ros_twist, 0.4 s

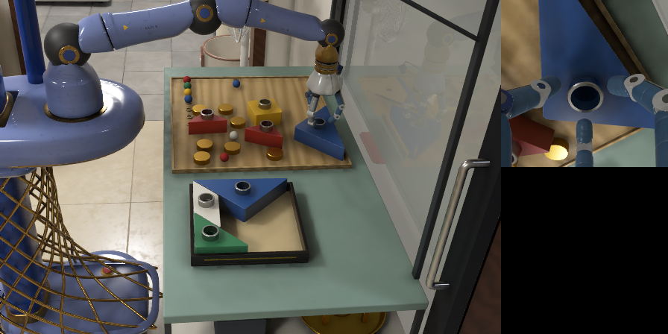R 713 22 916, 0 1 -100, 37 -93 -1, 52, tips 0 -34 147, 29 17 147, -30 17 147. Base. Camera 311 -1436 1796, 12 81 -58, 99 -11 5

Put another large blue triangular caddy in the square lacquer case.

twist: {linear: {x: 0.000, y: -0.005, z: 0.001}, angular: {x: 0.00, y: 0.00, z: 0.00}}
gripper: {position: 0.052}
thumb: {thumb_x: 0.000, thumb_y: 0.000, thumb_z: 0.000}
index: {index_x: 0.000, index_y: 0.000, index_z: 0.000}
middle: {middle_x: 0.000, middle_y: 0.000, middle_z: 0.000}
cmd_vel: {linear: {x: 0.000, y: 0.000}, angular: {z: 0.000}}
